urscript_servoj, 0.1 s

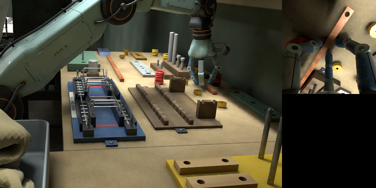R joints -27 34 50 -11 75 -152, 617 262 22, 16 0 -99, -99 1 -16, 33, tips 0 -25 147, 21 12 147, -22 12 147. Torso joints 21. Base. Camera 131 -752 304, 25 92 -30, 97 -24 7
servoj([-0.4702, 0.5924, 0.8695, -0.1891, 1.3174, -2.6512])
rq_move(195)
set_thumb([0.000, -0.025, 0.147])
set_index([0.021, 0.012, 0.147])
set_middle([-0.022, 0.012, 0.147])
set_torso([0.021])
set_base([0.000, 0.000, 0.0000])

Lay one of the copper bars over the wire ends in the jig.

servoj([-0.4636, 0.6319, 0.8125, -0.1724, 1.3680, -2.6634])
rq_move(196)
